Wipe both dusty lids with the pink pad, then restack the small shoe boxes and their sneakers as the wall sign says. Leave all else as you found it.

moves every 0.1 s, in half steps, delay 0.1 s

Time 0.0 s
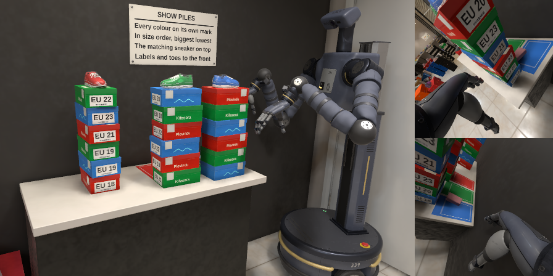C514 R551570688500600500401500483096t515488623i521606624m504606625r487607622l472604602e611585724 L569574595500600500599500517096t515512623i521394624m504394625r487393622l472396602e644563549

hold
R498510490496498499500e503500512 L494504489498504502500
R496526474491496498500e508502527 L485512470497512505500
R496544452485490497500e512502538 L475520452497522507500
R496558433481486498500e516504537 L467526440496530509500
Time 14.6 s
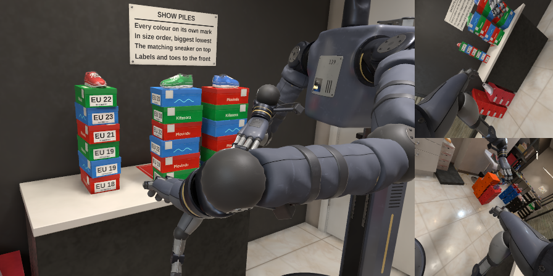C514 R530576485493600496449493414096t515464606i521629607m504631608r487631605l469624585e556574575 L472573381459589519514527405096t516536606i521370607m504370608r487369604l470377585e557536382

L502498502 B529497425
B528497427
B526497429
B525497433
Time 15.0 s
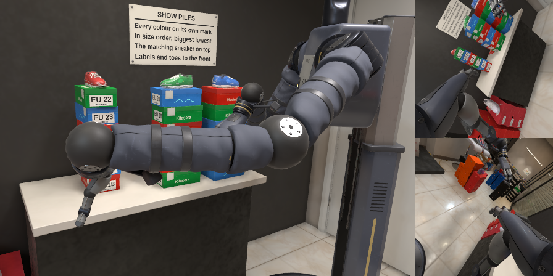C514 R516576505493600497430493429096t515464606i521629607m504631608r487631605l469624585e562574586 L434573419465589528491527404096t516536606i521370607m504370608r487369604l470377585e517536398

B524498437
L502498500 B523498442
B522498445
B520498449
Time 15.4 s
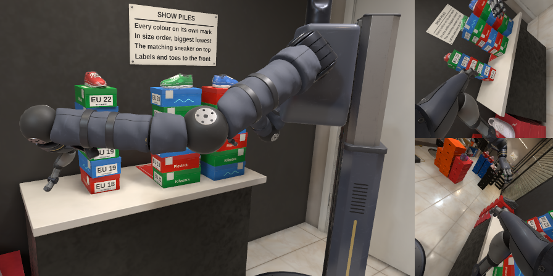C514 R507576524492600499417493445096t515464606i521629607m504631608r487631605l469624585e569574594 L410573456471589535471527408096t516536606i521370607m504370608r487369604l470377585e488536418

R500500500 B518498454
L502498498 B516498458
B514498462
B512498467
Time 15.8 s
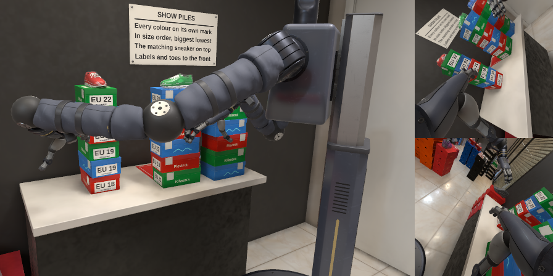C514 R504576539492600500410493458096t515464606i521629607m504631608r487631605l469624585e575574598 L398573486477589539458527413096t516536606i521370607m504370608r487369604l470377585e470536436

L502500498500498500500 B511499473
B509499478
B507499482
R500500498 L502498498 B504499487
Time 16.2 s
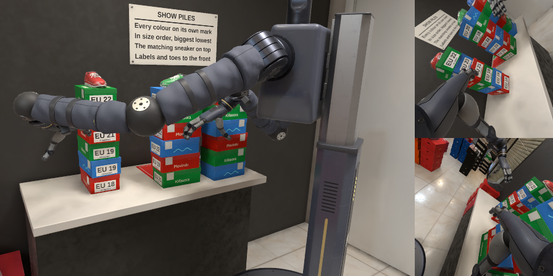C514 R502576547492600501406493466096t515464606i521629607m504631608r487631605l469624585e578574601 L393573503480589540452527417096t516536606i521370607m504370608r487369604l470377585e462536446

B502499492
R502498498
hold
hold
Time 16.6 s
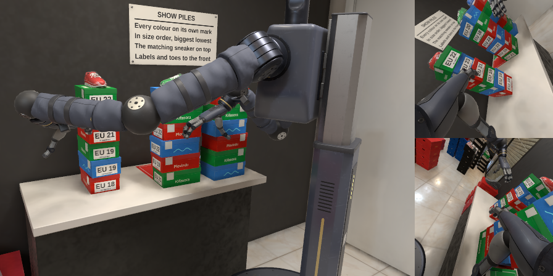C514 R502575549492600501406493467096t515464606i521629607m504631608r487631605l469624585e578574601 L392573506481589540450527417096t516536606i521370607m504370608r487369604l470377585e461536447

hold
hold
hold
hold
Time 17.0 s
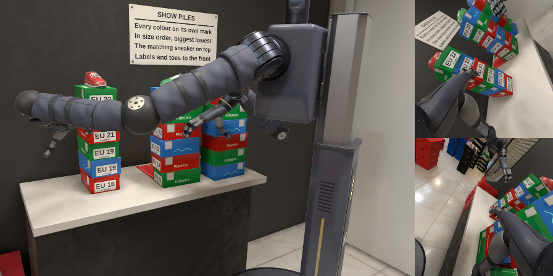C514 R502575549492600501406493467096t515464606i521629607m504631608r487631605l469624585e578574601 L392573507481589541450527418096t516536606i521370607m504370608r487369604l470377585e460536448

R516514509500498498500t500502502i500498502m500497502r500497503l501497503 L515484501498498500500t500498502i500503502m500503502r500503502l501503504 B500500500
R533532520497496497500t500509508i500489509m500489509r500488509l502490510 L533464503498496498500t500491508i500511509m500511509r500511509l502510510
R552548532497494495500t500512509i500488510m500488510r500487510l502489511 L555442509497494497500t500488510i500512510m500512510r500512510l502511511
R566558539494492493500t500511508i500487509m500489509r500487509l501488510 L569426518495492497500t500489508i500511509m500512509r500511509l501512510
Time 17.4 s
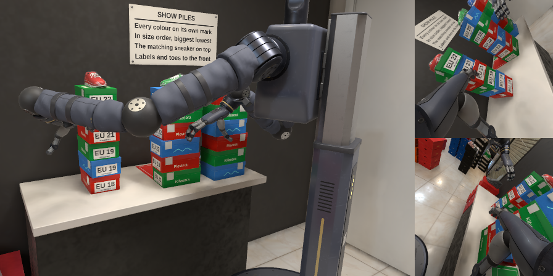C514 R507580552494600500406494465096t515469611i521623613m504624613r487624610l471615594e590573606 L397568507481590539452526416096t515531611i521377613m504376614r487376610l471384594e464537440

R570560542494490493500t500508505i500487508m500488508r500489508l500489508 L573422527495488495500t500492505i500513508m500512508r500512508l500511508
R573558544496490493500i500488507m500488507r500489507l500486508 L573422535497486495500i500513508m500512507r500513507l500514508
R575556545496490491500t500504502i500489506m500488505r500488504 L570424542497484495500t500496502i500513506m500512505r500513505l501511506
R577552545494488491500t500504502i500488503m500488502r500487502 L568426549497480495500t500496502i500512503m500513502r500512502
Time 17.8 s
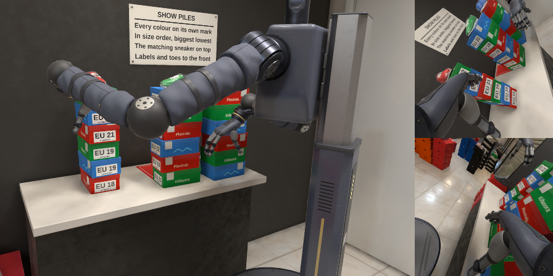C514 R523593561500600496409498459096t515479618i521608623m504609624r487609621l472600605e613562617 L413551514480592533461524411096t515521618i521392623m504391624r487391620l472400605e468533429

R579548544494488491500t500507504i500489502m500489501r500488500l500499501 L565428556497478495500t500493504i500509502m500512501r500511501l500501501e492474491
R580546548496488491500t500508504i500489500m500487500r500488500l501496502 L564432562496478493500t500492504i500511500m500512500r500512500l500504502e483476508
R580542548496488489500t500511504i500496500m500494500r500495500 L563434564496478493500t500488504i500510500m500510500r500510500l500502501
R582536550496488489500t500512502i500496500m500495500r500496500l500498501 L560436569497476495500t500487503i500504500m500504500r500505500l500504502
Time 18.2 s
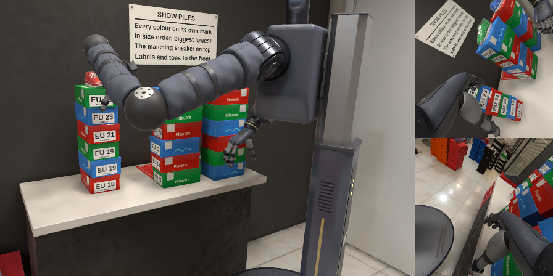C514 R542604571508599493413503450091t515487623i521593625m504594625r487593621l472595607e628543627 L427535526478594526478522405091t515513623i521407626m504407626r487407622l472405607e464528431

R583530552496486489500t500509501i500498500l500498501 L559440573497474495500t500491501i500503500m500503500r500503500l500504501
R581524554496486489500t500506500m500498500 L559444575497472495500t500490500i501500500m500500499
R580518558497488488500t500506500i500499500 L560446579497472497500t500493501i500506500m500503499
R579512563497488488500t500504501i500499500m500499500 L560450581497472497500t499499500i500501500m500501500
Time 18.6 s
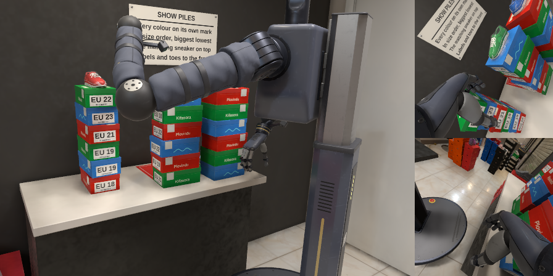C514 R560610583517598491419509441077t515499624i521591625m504591625r488591621l472592608e634522634 L440522542477595519498519402073t516499625i521411625m504411625r488411622l472410608e455525448

R572502568497488488500t501513501i500493500m500496500 L561456583495470497500t500499500
R563494572496492491500t500505500i500498500m500499500 L561460585493470497500t500487500i500505500m500503500
R549486577496496493500t500511500i500495500m500497500 L564466587491470498500t500500499i500499500m500500501
R536480582499498494500t500495499i500504500m500502500 L566474588489468498500t500501500i500499500m500500501
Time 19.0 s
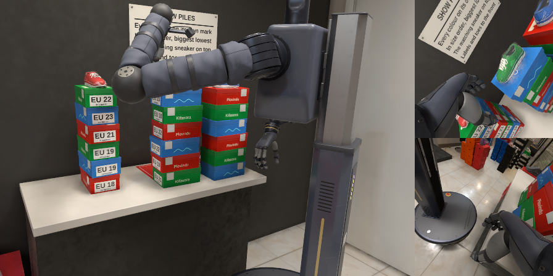C514 R576610599525596490424513436065t515508625i521587625m504589625r488591621l472592608e634504637 L454513561475597509521514403063t515492625i521415626m504413625r488411622l472410608e450516476

R517474588499502496500 L571486585487470499500t500504499i500496500m500498500l501502501e512436630
R498470595498508500500 L572496579486472501500e520416610
R481468594498512502500 L560504561486478501500
R466468591499516504500e498496500 L545510539488484501500l500499500e520444557
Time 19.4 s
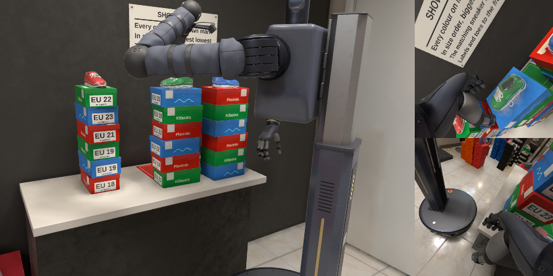C514 R577603622525596488421513440072t515504624i521590626m504590625r488591621l472592608e634496637 L470510580475596491544503410069t515495624i521412626m504412625r488411622l473411609e453501502

R453472586502518508500e500514500 L524508517492492500500e512458526
R446476581502520508500
R439478577502522510500
R437482571504522509500
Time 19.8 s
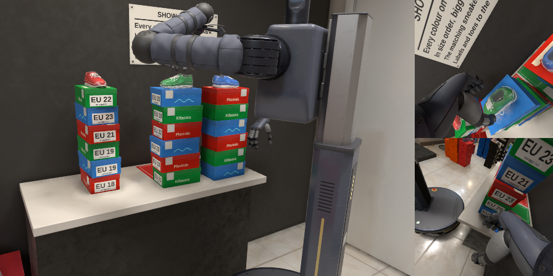C514 R567598639518597486414509451072t515503624i521590626m504590625r488591621l472592608e634501638 L474511582476596487547500412069t515495624i521412626m504411625r488411622l473410609e455496505

R449486556504518507500
R463492539503512505500
R479496519 L500500500
hold
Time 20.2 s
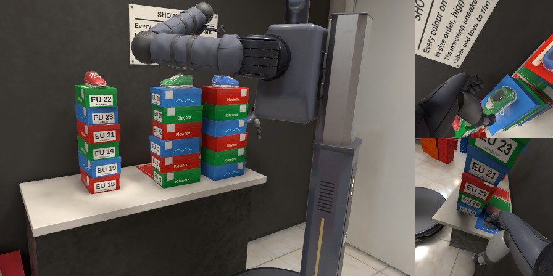C514 R556595650512598486408505461072t515503624i521590625m504590625r488591621l472592608e632508638 L474511582476596487547500412069t515495624i521412626m504411625r488411622l473410609e455496505

R500500500500500500500
hold
hold
L498526500e496496489
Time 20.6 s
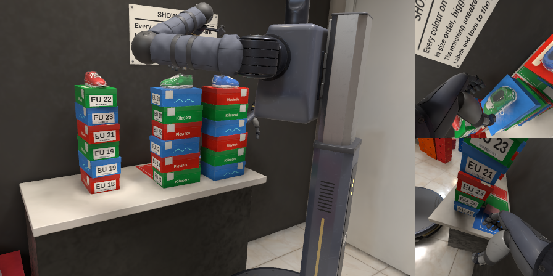C514 R556596650512598486408505461072t515503624i521590625m504590625r488591621l472592608e632508638 L474511582476596487547500412069t515495624i521412626m504411625r488411622l473410609e455496505

L496552501500498500500e492502481
L498554500
L500546500t500495500i500503500m500504500r500504500l500504500
L500532500i500504500m500505500
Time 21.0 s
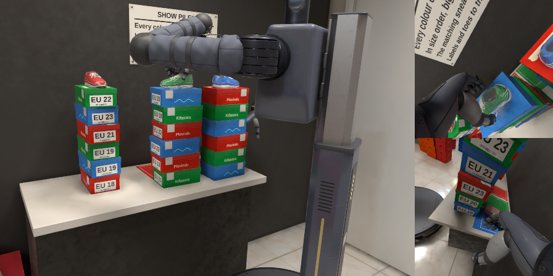C514 R556596650512598486408505461072t515503624i521590625m504590625r488591621l472592608e632508638 L473522582476596487548500412067t515494624i521412626m504412625r488412622l473411609e454499502

L500520500i500504500r500504500
Lt500495500i500501500m500501500
Lt499500500i500501500
L500500498t500497500i500504500m500504500r500504500l500505500
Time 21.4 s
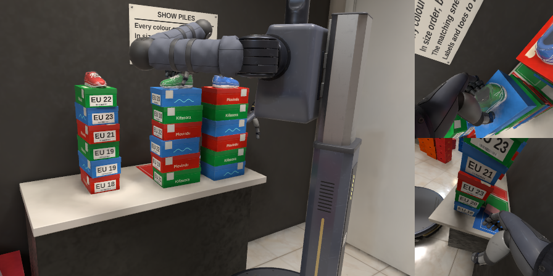C514 R556596650512598486408505461072t515503624i521590625m504590625r488591621l472592608e632508638 L473525582476596487548500412058t515489624i521415626m504416625r488416622l473414609e454500502

Lt500495500m500505500r500505500l500506500
Lt500495500i500505500m500505500r500505500l500506500
Lt500496500i500505500m500505500r500505500l500506500
Lt500496500i500505500m500505500r500505500l500506500
